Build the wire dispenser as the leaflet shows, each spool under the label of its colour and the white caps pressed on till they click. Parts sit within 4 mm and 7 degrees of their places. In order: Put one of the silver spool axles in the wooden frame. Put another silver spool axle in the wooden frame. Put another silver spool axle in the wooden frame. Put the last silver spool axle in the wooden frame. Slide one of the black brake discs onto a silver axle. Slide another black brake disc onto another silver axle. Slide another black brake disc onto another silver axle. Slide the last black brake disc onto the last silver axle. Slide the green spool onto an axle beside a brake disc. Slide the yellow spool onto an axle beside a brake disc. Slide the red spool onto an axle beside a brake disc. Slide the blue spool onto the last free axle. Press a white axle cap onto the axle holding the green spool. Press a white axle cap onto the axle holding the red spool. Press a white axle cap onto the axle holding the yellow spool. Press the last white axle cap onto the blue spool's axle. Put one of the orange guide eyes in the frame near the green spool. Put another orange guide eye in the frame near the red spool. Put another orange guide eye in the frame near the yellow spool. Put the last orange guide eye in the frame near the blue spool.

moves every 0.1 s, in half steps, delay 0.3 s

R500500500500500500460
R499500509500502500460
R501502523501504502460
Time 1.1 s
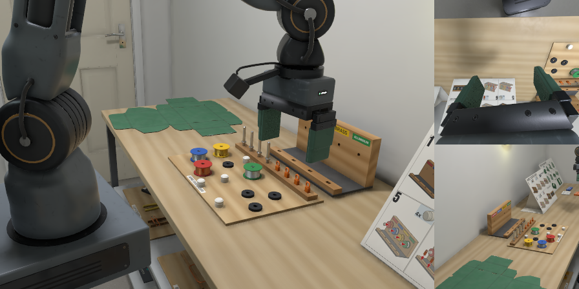C521 R528560395500600500443500582094e451476398

R503508544502510504500
R505516563503518507460
R506522576504526509460
R506526586503532512460
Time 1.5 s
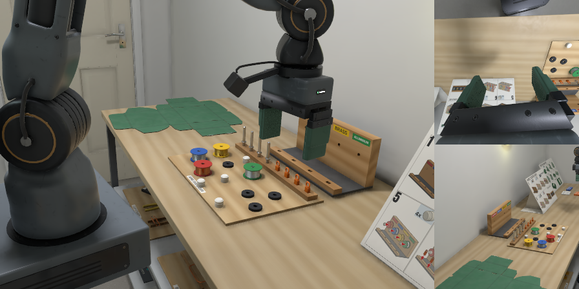C521 R529560398499600500445500584083e451476398

R506530591504536514463
R506530591505536513500
R506528591505536513500
R506528591505536513500
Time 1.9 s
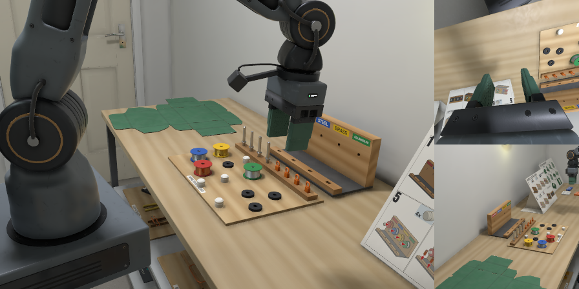C521 R530565415492600502464495593047e457478402

R506530593505536513500
R506528593505536513500
R505528595505536513500
R505528595505536513500
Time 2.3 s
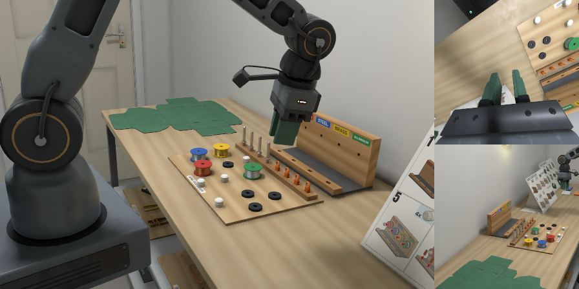C521 R531571435483598509491490599024e467482408

R507528595505536513500
R507526595505536511500
R508526596505536511500
R508526596505536513500
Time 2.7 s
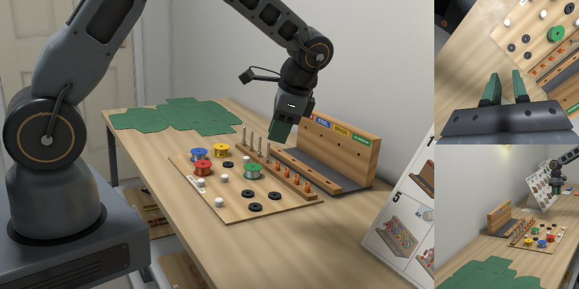C521 R532578455477596517519488597024e475488416

R508526596505536513500
R509524598505536511500
R509524598505536511500
R509524598505538513500
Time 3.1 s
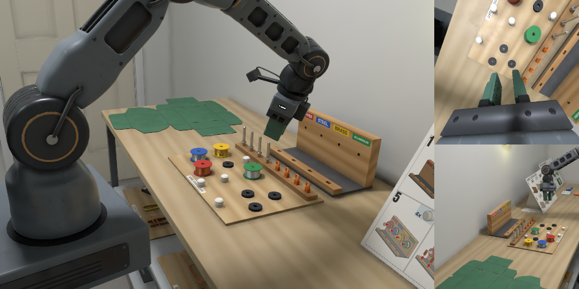C521 R534583476474593525545489588024e481496425

R510524598505538513500
R509526600505536511500
R510526596505536511500
R511526593505536511500
